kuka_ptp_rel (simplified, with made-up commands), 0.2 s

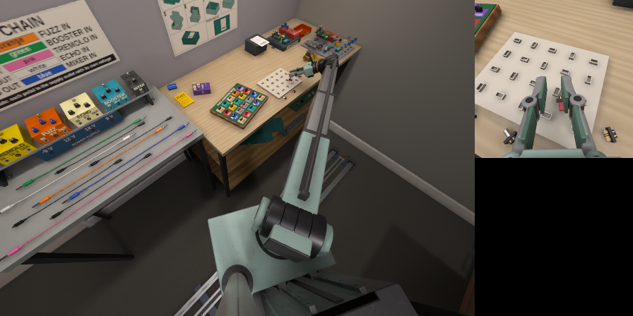R joints 40 83 254 253 59 -87 84, 909 -460 71, 54 67 -51, 78 -63 -1, 20. Torso joints 687. Base. Camera 18 152 790, 47 -13 -87, -27 -96 0

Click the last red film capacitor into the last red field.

PTP_REL {A1 0.78, A2 -1.07, A3 4.2, A4 4.2, A5 3.38, A6 -0.71, A7 -2.03}
